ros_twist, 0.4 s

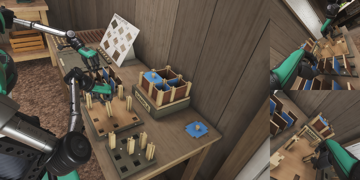R 426 -9 106, 14 -13 -98, 99 0 14, 2, tips 16 36 123, 16 62 124, 7 44 63, -10 42 56, -22 41 51. L 447 244 139, 16 -31 -94, -46 82 -35, 18, tips 15 -30 124, 24 -63 125, 6 -64 125, -10 -40 66, -21 -39 60. Base. Camera 190 -638 703, 42 67 -61, 87 -48 6

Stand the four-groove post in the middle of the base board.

right_twist: {linear: {x: 0.006, y: -0.004, z: -0.008}, angular: {x: 0.10, y: 0.10, z: 0.00}}
right_gripper: {position: 0.000}
right_thumb: {thumb_x: 0.000, thumb_y: 0.000, thumb_z: 0.000}
right_index: {index_x: 0.000, index_y: 0.000, index_z: 0.000}
right_middle: {middle_x: 0.000, middle_y: 0.000, middle_z: 0.000}
right_ring: {ring_x: 0.000, ring_y: 0.000, ring_z: 0.000}
right_little: {little_x: 0.000, little_y: 0.000, little_z: 0.000}
left_twist: {linear: {x: 0.000, y: 0.000, z: 0.000}, angular: {x: 0.00, y: 0.00, z: 0.00}}
left_gripper: {position: 0.019}
left_thumb: {thumb_x: 0.000, thumb_y: 0.000, thumb_z: 0.000}
left_index: {index_x: 0.000, index_y: 0.000, index_z: 0.000}
left_middle: {middle_x: 0.000, middle_y: 0.000, middle_z: 0.000}
left_ring: {ring_x: 0.000, ring_y: 0.000, ring_z: 0.000}
left_little: {little_x: 0.000, little_y: 0.000, little_z: 0.000}
cmd_vel: {linear: {x: 0.000, y: 0.000}, angular: {z: 0.000}}
